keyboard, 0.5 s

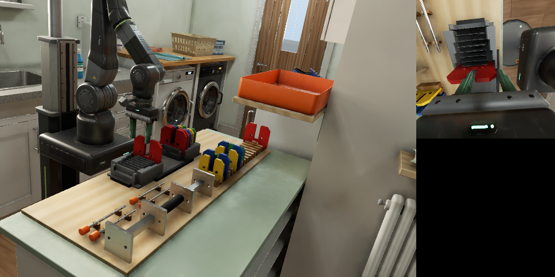R -184 440 1103, 0 100 0, -87 1 49, 57. Base. Camera 573, 5 35 94, 99 -14 0

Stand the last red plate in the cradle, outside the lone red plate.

> d45 r31 w38 z3
